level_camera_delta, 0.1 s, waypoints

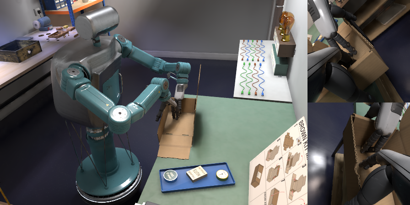R 4 784 1103, -27 94 -19, 78 33 54, 96, tips 15 -12 123, 21 106 124, 4 112 124. L 82 800 1225, 2 100 8, 20 -8 98, 70, tips 15 -7 126, 21 -97 127, 4 -86 126. Base. Camera 1582, -4 52 85, 100 8 0

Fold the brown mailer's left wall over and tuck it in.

R498509500497501505500t500501500i500500500m499512497 L502501501491500502491t500495500i500503501m500505499 B500500500
